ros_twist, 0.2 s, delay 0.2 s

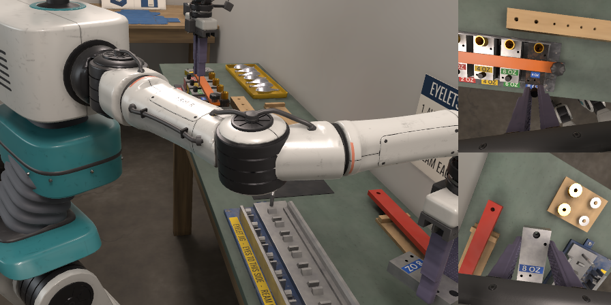R 285 -731 97, 0 0 -100, -98 18 0, 50. L 580 179 147, 0 0 -100, -26 -97 0, 13. Base. Camera -332 -888 566, 63 63 -44, 73 -68 6

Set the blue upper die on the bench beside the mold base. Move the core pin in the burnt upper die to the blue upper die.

right_twist: {linear: {x: 0.101, y: 0.277, z: 0.020}, angular: {x: -0.01, y: 0.01, z: 0.59}}
right_gripper: {position: 0.040}
left_twist: {linear: {x: -0.103, y: 0.148, z: 0.013}, angular: {x: 0.00, y: 0.00, z: 0.00}}
left_gripper: {position: 0.000}
cmd_vel: {linear: {x: 0.000, y: 0.000}, angular: {z: 0.00}}
